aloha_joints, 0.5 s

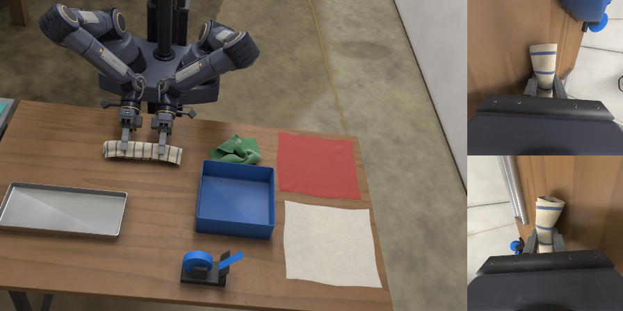R joints 2 56 28 128 -145 73 46, 496 -64 31, 85 0 -53, -53 0 -85, 27. L joints 3 58 31 127 -144 75 44, 496 57 30, 85 0 -53, 53 0 85, 27. Torso joints 415. Base. Camera 1624 181 1248, -68 7 -73, -3 99 12
[0.051, 1.017, 0.542, 2.221, -2.517, 1.310, 0.762, 0.24, 0.029, 0.983, 0.492, 2.233, -2.523, 1.275, 0.800, 0.25, 0.415, 0.000, 0.000, 0.000]

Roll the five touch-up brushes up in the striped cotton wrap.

[0.042, 1.035, 0.527, 2.228, -2.556, 1.355, 0.785, 0.24, 0.022, 1.005, 0.478, 2.239, -2.563, 1.322, 0.826, 0.25, 0.415, 0.000, 0.000, 0.000]
